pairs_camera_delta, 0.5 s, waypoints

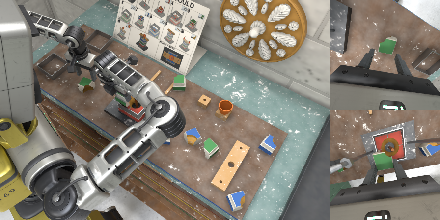R -154 -55 1089, 9 42 90, 82 48 -31, 44. L -318 -141 1220, -1 54 84, -92 -33 20, 58. Base. Camera 1893, 0 -54 -84

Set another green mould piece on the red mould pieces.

R: position x=+3 y=+7 z=+12 rotation rx=+0.0 ry=+0.7 rz=+0.2 grip=-11 | L: position x=-2 y=+15 z=+24 | base forward=+0 left=+0 turn_left=+0.0
